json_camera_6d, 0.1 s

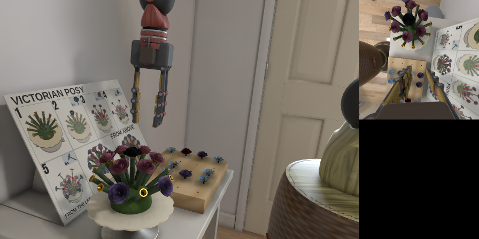R -81 -8 709, -11 98 19, -98 -14 17, 43. Base. Camera 390, 7 -97 -25
{"arm": {"position": [-0.081, -0.008, 0.709], "rotation": [-0.195, 0.164, -0.967, -0.975, -0.138, 0.173], "gripper": 0.043}, "base": [0.000, 0.000, 0.000]}

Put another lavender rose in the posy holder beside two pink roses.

{"arm": {"position": [-0.078, 0.018, 0.755], "rotation": [-0.252, 0.057, -0.966, -0.958, -0.156, 0.241], "gripper": 0.043}, "base": [0.000, 0.000, 0.000]}
